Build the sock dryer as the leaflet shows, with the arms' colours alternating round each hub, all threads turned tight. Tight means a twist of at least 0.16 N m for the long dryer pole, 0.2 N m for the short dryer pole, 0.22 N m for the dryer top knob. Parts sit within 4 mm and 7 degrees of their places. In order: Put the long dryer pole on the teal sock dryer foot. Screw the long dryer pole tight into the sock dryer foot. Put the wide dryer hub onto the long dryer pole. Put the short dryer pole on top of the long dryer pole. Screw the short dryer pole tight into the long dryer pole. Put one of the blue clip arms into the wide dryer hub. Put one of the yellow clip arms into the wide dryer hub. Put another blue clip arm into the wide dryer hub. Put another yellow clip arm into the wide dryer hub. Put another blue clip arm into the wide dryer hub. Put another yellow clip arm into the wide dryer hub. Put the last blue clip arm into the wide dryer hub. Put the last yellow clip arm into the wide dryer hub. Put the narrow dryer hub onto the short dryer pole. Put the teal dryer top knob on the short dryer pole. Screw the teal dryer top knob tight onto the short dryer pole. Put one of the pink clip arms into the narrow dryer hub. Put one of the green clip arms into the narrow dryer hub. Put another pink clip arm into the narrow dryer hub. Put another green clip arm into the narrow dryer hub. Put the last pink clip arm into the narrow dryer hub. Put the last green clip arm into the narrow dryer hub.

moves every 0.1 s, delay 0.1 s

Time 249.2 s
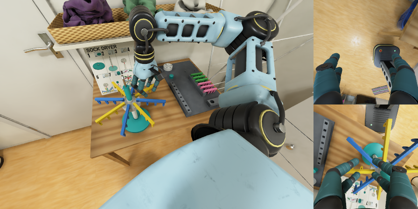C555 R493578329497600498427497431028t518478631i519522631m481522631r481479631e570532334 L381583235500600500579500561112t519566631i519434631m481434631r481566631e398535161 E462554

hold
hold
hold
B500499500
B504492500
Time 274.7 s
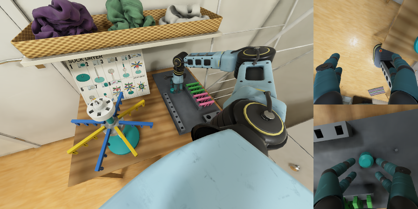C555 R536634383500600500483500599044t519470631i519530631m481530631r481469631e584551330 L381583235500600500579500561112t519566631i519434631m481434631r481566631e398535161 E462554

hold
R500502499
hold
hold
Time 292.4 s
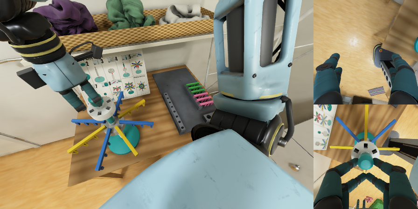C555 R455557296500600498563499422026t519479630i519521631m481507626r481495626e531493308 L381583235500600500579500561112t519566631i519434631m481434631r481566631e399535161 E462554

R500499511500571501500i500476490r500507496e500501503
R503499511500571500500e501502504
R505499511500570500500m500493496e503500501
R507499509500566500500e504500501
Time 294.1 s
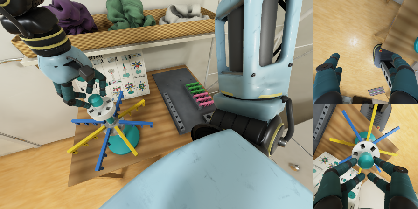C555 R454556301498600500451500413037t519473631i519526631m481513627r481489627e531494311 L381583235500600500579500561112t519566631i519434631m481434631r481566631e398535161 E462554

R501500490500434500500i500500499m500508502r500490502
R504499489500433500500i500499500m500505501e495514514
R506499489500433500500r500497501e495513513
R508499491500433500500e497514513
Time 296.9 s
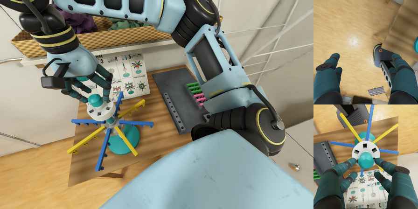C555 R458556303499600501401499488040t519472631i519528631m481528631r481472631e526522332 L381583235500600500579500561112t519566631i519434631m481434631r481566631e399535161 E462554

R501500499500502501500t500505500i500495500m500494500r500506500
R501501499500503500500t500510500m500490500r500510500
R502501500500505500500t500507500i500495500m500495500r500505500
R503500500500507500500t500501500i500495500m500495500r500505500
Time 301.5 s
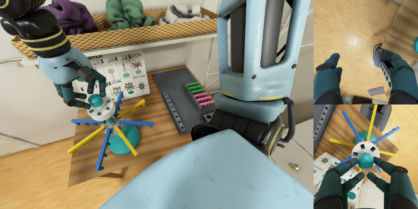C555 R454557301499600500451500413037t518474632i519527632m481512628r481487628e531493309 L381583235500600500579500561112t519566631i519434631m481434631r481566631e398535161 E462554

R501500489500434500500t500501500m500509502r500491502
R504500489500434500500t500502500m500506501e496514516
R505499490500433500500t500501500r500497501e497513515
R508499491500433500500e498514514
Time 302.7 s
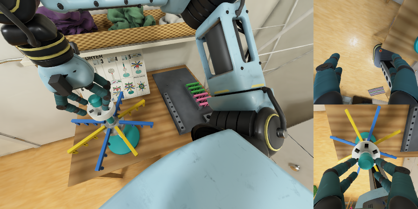C555 R460557294500600500593500537040t518472631i519528631m481528631r481472631e530509326 L381583235500600500579500561112t519566631i519434631m481434631r481566631e398535161 E462554

R508499508500433499500
R506500509500433500500e499517510
R504500510500433500500e499516509
R503500510500433500500e498515508
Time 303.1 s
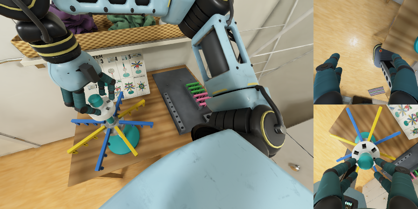C555 R463557297501600500525500597040t518472631i519528631m481528631r481472631e530517331 L381583235500600500579500561112t519566631i519434631m481434631r481566631e399535161 E462554

R501500510501433500500e496516507
R498500509501433500500e498507503
R496500508500433500500e497505501
R494499507500433500500e497500499
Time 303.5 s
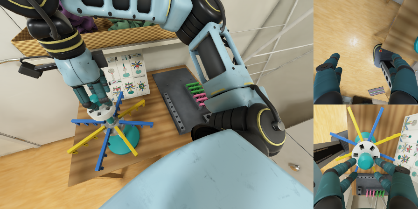C555 R462557301500600501455499589040t518472631i519528631m481528631r481472631e529521332 L381583235500600500579500561112t519566631i519434631m481434631r481566631e398535161 E462554

R493499506500433500500e495501499
R492499504501433500500e492505500
R492500502501437500500e490508500
R495500501500456500500
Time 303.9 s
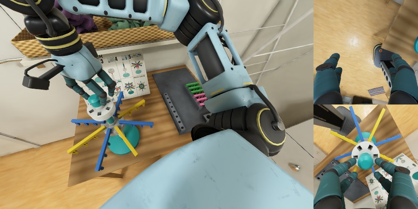C555 R460557303499600501404499527040t518472631i519528631m481528631r481472631e528521332 L381583235500600500579500561112t519566631i519434631m481434631r481566631e398535161 E462554

R498500500500478500500
hold
hold
hold
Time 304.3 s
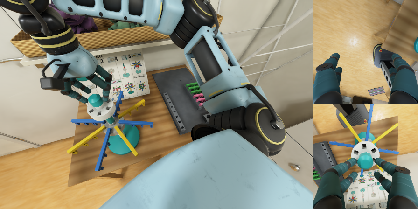C555 R458557303499600501401499489040t518472631i519528631m481528631r481472631e526523332 L381583235500600500579500561112t519566631i519434631m481434631r481566631e399535161 E462554

Rt500505500i500490500m500490500r500505500
R502500500500502500500
R503499500500505500500t500505500i500496500m500495500r500505500
R503499500500508500500t500501500i500502500m500497500r500505500
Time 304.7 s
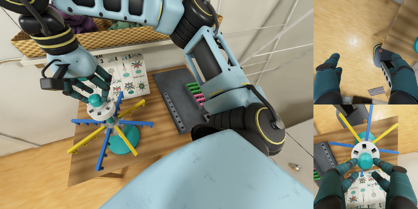C555 R458557303499600501401499490031t518476631i519522631m481520631r481476631e526523332 L381583235500600500579500561112t519566631i519434631m481434631r481566631e399535161 E462554

R504499500500512500500r500505500
R505500500500517501500t500506498i500490498m500492498r500508498
R506500500500525501500t500519493i500472489m500476489r500524489
R507500499500534500500t500528487i500460478m500464478r500535479
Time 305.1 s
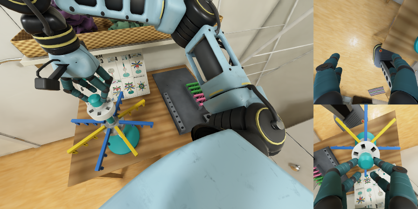C555 R459557303499600501400499507028t518478631i519522631m481515630r481483630e526522332 L381583235500600500579500561112t519566631i519434631m481434631r481566631e399535161 E462554

R508499497500548500500i500461478m500471481r500529482e507490498
R510498495500560500500t500524490i500463481m500481489r500519489e509485496
R510498493500567500500t500522491i500466483m500484491r500516491e510483495
R509498491499570500500t500521492i500468485m500486492r500514492e509483493
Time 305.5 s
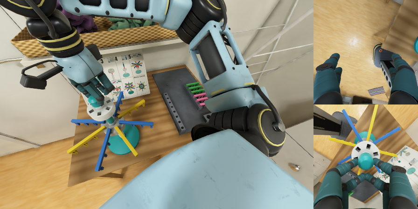C555 R461557302500600502422499562025t518479630i519521631m481504625r481494626e529520332 L381583235500600500579500561112t519566631i519434631m481434631r481566631e399535161 E462554

R507498490499570500500t501519493i500470486m500487493r500513493e507483492
R505498490500570500500t501518494i500471488m500488494r500512495e505483491
R502498489500570500500i500473488m500489495r500511495e503482489
R500499489500571501500t500517494i500474489m500490495r500510495e502482488
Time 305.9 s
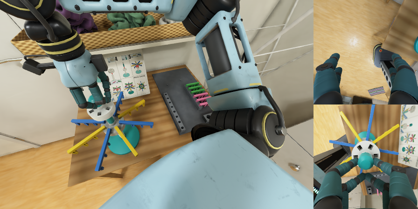C555 R463557298502600501507499600026t519479630i519521631m481504626r481493627e532512328 L381583235500600500579500561112t519566631i519434631m481434631r481566631e399535161 E462554

R497499489500571501500t500516495i500475490m500491496r500509496e501482486
R495499491500571501500t500515495i500477491m500493496r500507497e500482485
R493498493500570500500t500514496m500494497r500506497e498482484
R492499494500570500500i500478492r500506497e498482483
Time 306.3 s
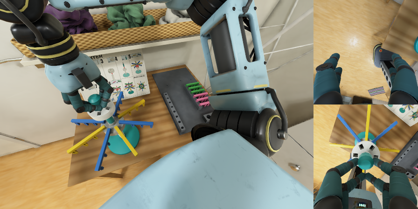C555 R461557295501600499581499559026t519479631i519521631m481505626r481493627e532505323 L381583235500600500579500561112t519566631i519434631m481434631r481566631e398535161 E462554

R491499497500570500500t500513496i500479492m500495497r500505497e498482482
R491499499500570501500i500480493m500496498r500505498e498482481
R491499501500570501500t500512496r500504498e498483481
R492499503500571500500i500481493m500497498e498484480
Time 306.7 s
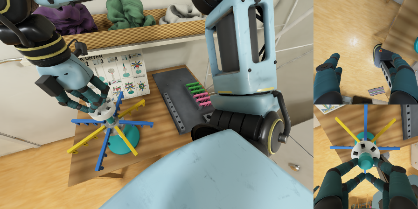C555 R458557294500600498599499487026t519479631i519521631m481505626r481493627e531500318 L381583235500600500579500561112t519566631i519434631m481434631r481566631e398535161 E462554

R493499506500571500500m500497499r500503499e498484479
R494499508500570500500e498485478
R496499509501570500500t500511497e499486479
R498499510501570500500e499492486
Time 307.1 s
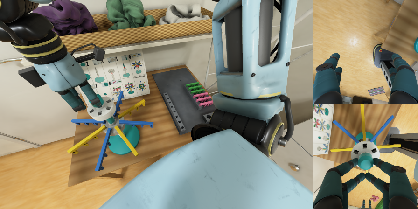C555 R455557296499600498554499416026t518479631i519522631m481505627r481492627e531494311 L381583235500600500579500561112t519566631i519434631m481434631r481566631e399535161 E462554

R500499511500570500500e500496495
R502499511500570500500e502501503
R505499510500570500500e503502506
R507499509500567500500i500482494m500498499r500502499e504500501
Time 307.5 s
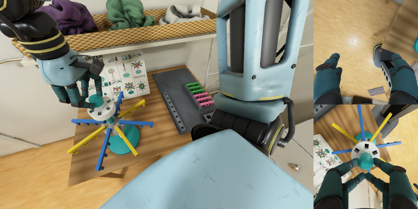C555 R454557301498600500461499408027t518479631i519521631m481505627r481492627e531493308 L381583235500600500579500561112t519566631i519434631m481434631r481566631e399535161 E462554

R506499506500547500500e503498498
hold
Rt500510497
hold
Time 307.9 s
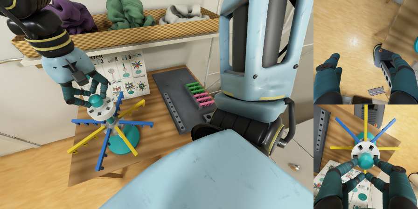C555 R455557302498600500427499431027t518479631i519522631m481505627r481492627e532492308 L381583235500600500579500561112t519566631i519434631m481434631r481566631e398535161 E462554

R501499500500500500500
Rt500508498i500487496m500499499r500501499
R501499499500497500500t500503500i500496499m500499500r500501500
R501499499500493500500t500499500i500501500m500501500r500499500
R500499498500483500500t500497500i500503500m500503501r500497501
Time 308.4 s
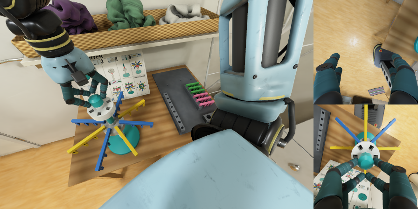C555 R455557302499600500428499430028t518478631i519522631m481506627r481491627e532492308 L381583235500600500579500561112t519566631i519434631m481434631r481566631e398535161 E462554

R499499496500473500500t500495499i500505499m500505500r500495500
R498500494500456500500t500492499i500507499m500516502r500486502
R498500491500443500500t500495500i500505500m500517503r500485503
R500500490500434500500t500499501i500501501m500515503r500487503
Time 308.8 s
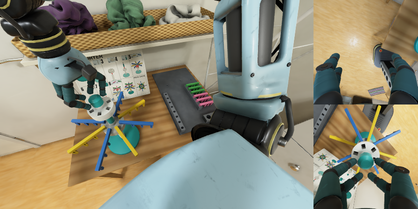C555 R454557301499600500460499408041t518471631i519528631m481515628r481483629e531494311 L381583235500600500579500561112t519566631i519434631m481434631r481566631e398535161 E462554

R501499489500431501500m500509502
R504499489500431501500i500499500m500505501r500496501e496515515
R506500490500431500500e496514514
R508500491500431500500m500502500r500498500e497515514
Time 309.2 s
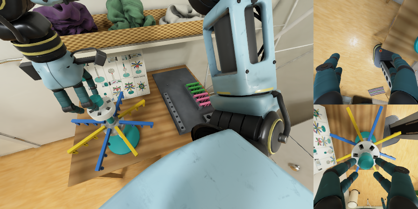C555 R455557296499600499552500414041t518472632i519528631m481527631r481473631e529501318 L381583235500600500579500561112t519566631i519434631m481434631r481566631e398535161 E462554

R509499493500430500500e497516515
R511499495500430500500e498517515
R512499497500431500500e499517514
R512500499500431500500e500517514
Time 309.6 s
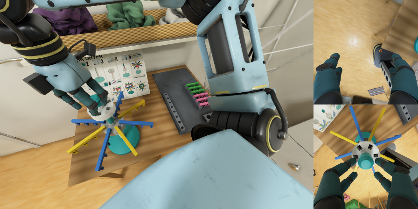C555 R457557294500600499596500473040t518472632i519528631m481528631r481472631e529505322 L381583235500600500579500561112t519566631i519434631m481434631r481566631e399535161 E462554

R512500500500431500500e500517513
R512500503500430500500e500518513
R511500505500430500500e500519513
R509500508500430500500e500518512
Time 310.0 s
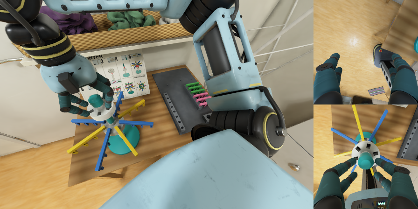C555 R461557295501600499583500555040t518472632i519528631m481528631r481472631e529511327 L381583235500600500579500561112t519566631i519434631m481434631r481566631e398535161 E462554

R507500509500431500500e499517510
R505500510500431500500
R503500510500431500500
R501500510500431500500e499510505
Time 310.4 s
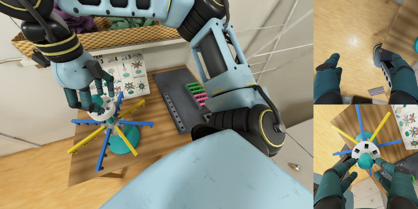C555 R463557298501600500513500599040t518472632i519528631m481528631r481472631e529518331 L381583235500600500579500561112t519566631i519434631m481434631r481566631e398535161 E462554

R499500510500430500500e499505502
R497500509501430500500e499501500
R495499508501430500500e497502500
R493499506500430500500e494504500
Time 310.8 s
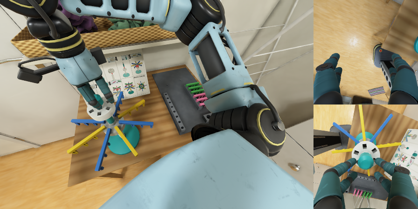C555 R462557302500600501433499574040t518472632i519528631m481528631r481472631e529521332 L381583235500600500579500561112t519566631i519434631m481434631r481566631e398535161 E462554

R492500505500434500500e492508501
R495500503500454500500
R498500501
hold
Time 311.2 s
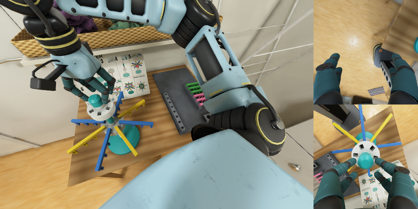C555 R459557303500600501401500513040t518472632i519528631m481528631r481472631e527523333 L381583235500600500579500561112t519566631i519434631m481434631r481566631e399535161 E462554

hold
hold
R502499499500501501500t500513499i500488500m500488500r500512500
R502500499500502501500
R502500499500505500500t500508500i500488500m500489500r500511500
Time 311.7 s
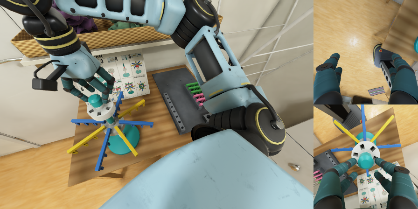C555 R459557303499600501401499511036t518475632i519526631m481526631r481474631e526523333 L381583235500600500579500561112t519566631i519434631m481434631r481566631e399535161 E462554

R503500500500507500500t500507497i500488495m500491496r500509496
R503500500500512500500t500518492i500471486m500477488r500523488
R504499499500517500500t500528485i500460475m500468479r500532478
R506498498500526500500i500460475r500527482
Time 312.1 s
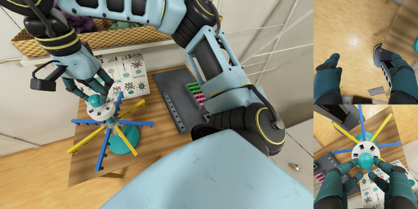C555 R460557303500600502402499522026t518479631i519521631m481506625r481494626e527522333 L381583235500600500579500561112t519566631i519434631m481434631r481566631e399535161 E462554

R507498497500534500500t501528485i500459474m500478485r500522485
R508498496499546500500
R508498494499556500500e508486496
R508498492499563501500e508483494
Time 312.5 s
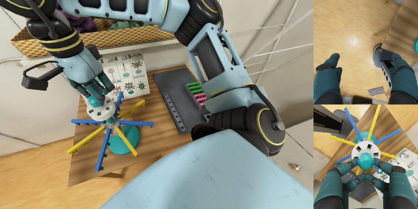C555 R461557302500600502417499556025t519480630i519521631m481505625r481495625e529521332 L381583235500600500579500561112t519566631i519434631m481434631r481566631e399535161 E462554

R506497490500565500500e507483493
R504497490499565500500e505484492
R502497490499565500500
R500498490499565501500
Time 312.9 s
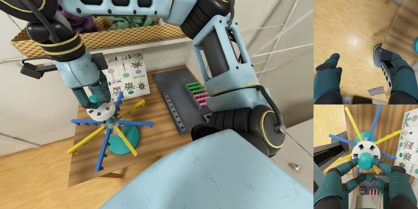C555 R463558299501600501480499598025t519480630i519521631m481505625r481495625e531515330 L381583235500600500579500561112t519566631i519434631m481434631r481566631e398535161 E462554

R499498490500566501500
R497497491500566501500e501482487
R495497492500566500500e500481485
R494497494499565501500e500481484
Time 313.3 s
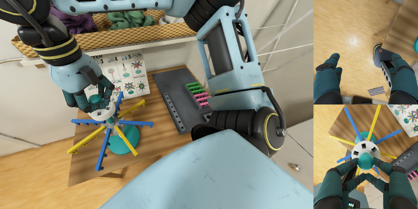C555 R462558295501600500565499576025t519480630i519521631m481505625r481495625e531508325 L381583235500600500579500561112t519566631i519434631m481434631r481566631e399535161 E462554

R493497495499563501500e499483485
R494497497500552501500
R496497498500539501500
R497497499500530501500
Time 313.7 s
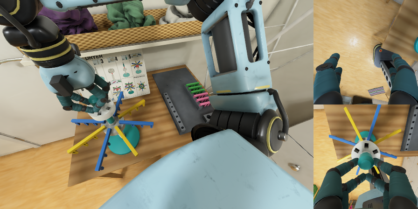C555 R459558294501600498598499520025t519480630i519521631m481505625r481495625e531503321 L381583235500600500579500561112t519566631i519434631m481434631r481566631e399535161 E462554

R498497500501526501500
R498497500501526500500t499527486i501459473r500522485
R498497500501526500500
R498497501500526501500
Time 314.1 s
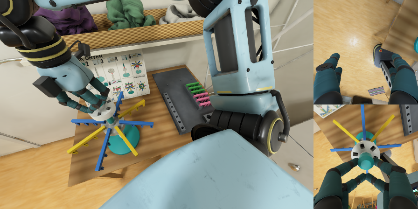C555 R458558294500600498599499485025t519480630i519521631m481505625r481495625e531501319 L381583235500600500579500561112t519566631i519434631m481434631r481566631e399535161 E462554

R498497501501525501500
R498497501501525501500e500491490
R498497501501526500500
R498497502500526500500
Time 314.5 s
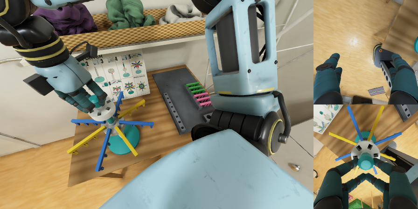C555 R456558294500600498589499455024t518480630i519521631m481505625r481495625e530499316 L381583235500600500579500561112t519566631i519434631m481434631r481566631e399535161 E462554

R499497502500526500500
R499497503500526500500
R499497502501526500500
R499497503501526500500
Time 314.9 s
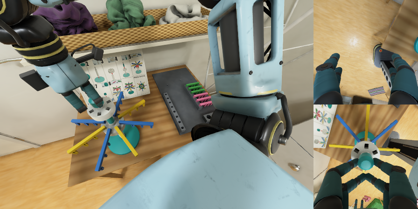C555 R455558295499600498570499429024t518480630i519521631m481505625r481495625e530497314 L381583235500600500579500561112t519566631i519434631m481434631r481566631e399535161 E462554

R500497503501525500500
R500497502500520500500
R501497501501515500500
R501497501501511500500
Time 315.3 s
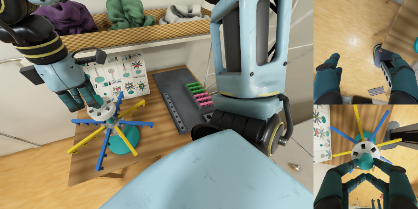C555 R454558296499600498547499412024t517480630i519521631m481505625r481495625e530495312 L381583235500600500579500561112t519566631i519434631m481434631r481566631e399535161 E462554

R502499499500497500500
hold
hold
hold
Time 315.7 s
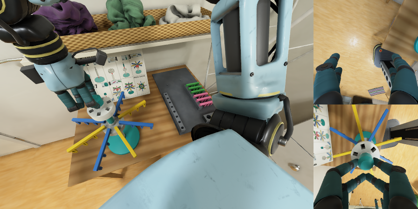C555 R454558296499600498546499411024t518480630i519521631m481505625r481495625e530495312 L381583235500600500579500561112t519566631i519434631m481434631r481566631e399535161 E462554

hold
Rt501516494i500475488m500487492r500513492
R502498500t500502499i500497499m500499499r500501499
Rt500498500i500502500m500502500r500498500
Rt500496500i500503500m500504500r500497500
Rt500491501i500508500m500514503r500487503
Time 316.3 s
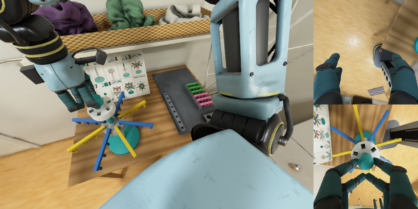C555 R454558297499600498546499411030t518477630i519523631m481507625r481493625e530495312 L381583235500600500579500561112t519566631i519434631m481434631r481566631e399535161 E462554

Rt501490501i500509500m500517505r500483505
Rt501494501i500506500m500517505r500483505
R501498500t501499500i500502500m500512503r500487503
R501493500t500501500m500508501
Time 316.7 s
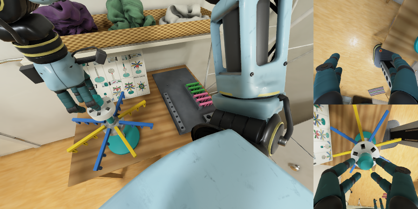C555 R454557297499600498546499411046t518468631i519531631m481524630r481477630e530495312 L381583235500600500579500561112t519566631i519434631m481434631r481566631e398535161 E462554

R502487499m500505501r500495501
R502483499
R502482499
R501487500
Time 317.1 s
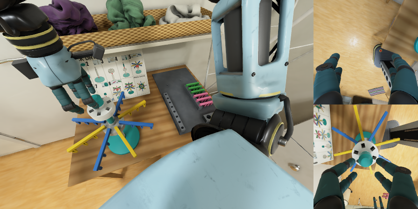C555 R454554296499600498546499411045t518469631i519531631m481530631r481471631e531495311 L381583235500600500579500561112t519566631i519434631m481434631r481566631e398535161 E462554

R502494500r500499500
hold
hold
hold
R506496502t500505500i500495500m500495500r500505500
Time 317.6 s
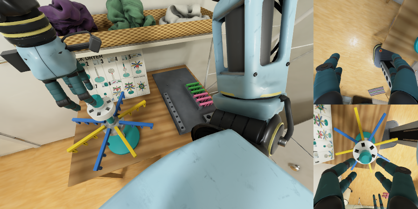C555 R454551297499600498546499411045t518469631i519531631m481530631r481470631e531494311 L381583235500600500579500561112t519566631i519434631m481434631r481566631e398535161 E462554

R512493504
R523494510t500505500i500495500m500495500r500505500
R535498515500501501500t500505500i500495500m500495500r500505500
R547503521500502501500t500501500i500498500m500498500r500502500e547504513
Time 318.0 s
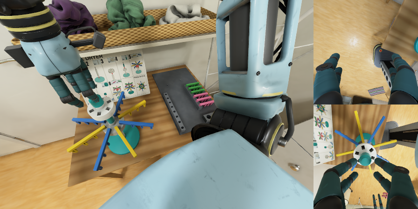C555 R458549298499600498546499411036t518474631i519527631m481526631r481474631e535494312 L381583235500600500579500561112t519566631i519434631m481434631r481566631e399535161 E462554

R557507524500503501500t500507498i500490497m500489497r500511497e555513519
R563513527500503500500t500501500i500499500m500499500r500501500e560524524
R566520528500503500500t500506499i500492498m500491498r500509498e562538528
R565526528t500499501i500502501m500503501r500497501e562545523
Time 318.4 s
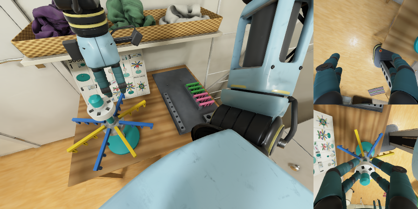C555 R476551306497600498543500410025t518479630i519520630m481519630r481481630e554498318 L381583236500600500579500561112t519566631i519434631m481434631r481566631e398535161 E462554

R564530527500502500500e561550516
R563533526500502499500e559558511
R562535525500503499500
R562537525500503499500t500499500
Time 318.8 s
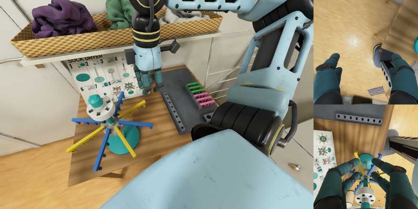C555 R501563317495600498540500408027t518479631i519521631m481521631r481479631e581522325 L381583235500600500579500561112t519566631i519434631m481434631r481566631e398535161 E462554

R561539525
R560540524501502499500
R559541523501502499500
R559541523500503499500e534565455
